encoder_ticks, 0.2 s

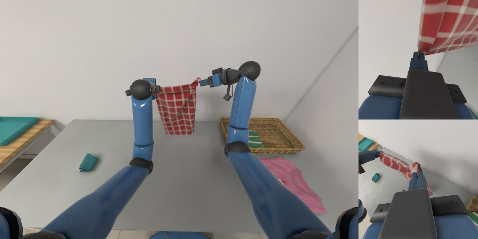R joints 5 56 99 44 -102 -15, 704 -122 1324, 62 62 -48, 68 -73 -7, 2. L joints -11 46 113 -9 -95 -86, 709 134 1291, 90 -1 -44, -44 1 -90, 3. Torso joints 667. Base. Head 0 42. Camera 114 0 1600, 74 0 -67, 0 -100 0
2109,2686,3175,2546,890,1876,2,1928,2571,3334,1946,966,1064,3,667,0,0,2048,2048,2526

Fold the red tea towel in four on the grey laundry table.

2115,2685,3175,2574,887,1982,3,1927,2567,3345,1945,959,1063,0,668,0,0,2048,2048,2528
